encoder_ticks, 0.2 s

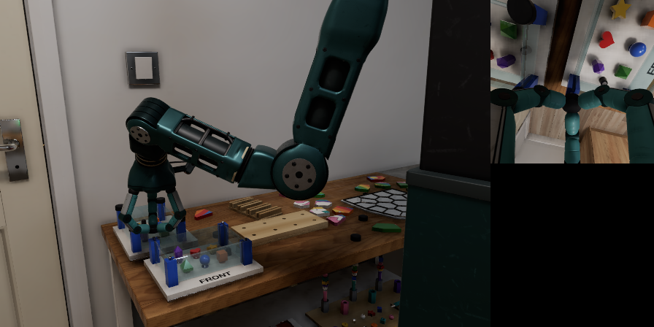R joints -44 10 105 -37 -94 -121, 404 220 83, 4 4 -100, -91 40 -2, 18, tips 0 -18 136, 15 8 136, -15 9 136. Torso joints 707. Base. Camera -283 516 381, 77 -60 -22, -62 -78 -3
1548,2165,3242,1629,984,674,18,0,-18,136,15,8,136,-15,9,136,707,0,0,2048

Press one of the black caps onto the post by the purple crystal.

1549,2165,3240,1630,986,675,4,0,-11,131,3,1,127,-3,2,127,707,0,0,2048
